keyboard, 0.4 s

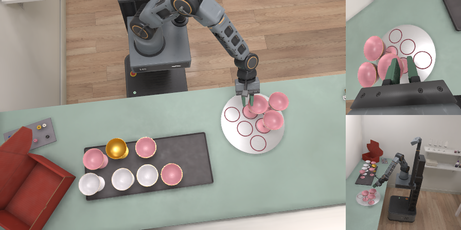R 329 1015 335, 19 71 -68, -97 23 -3, 20. Base. Camera 1165, 0 96 26, 100 0 0

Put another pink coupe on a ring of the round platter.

> a71 r13 s47 e11
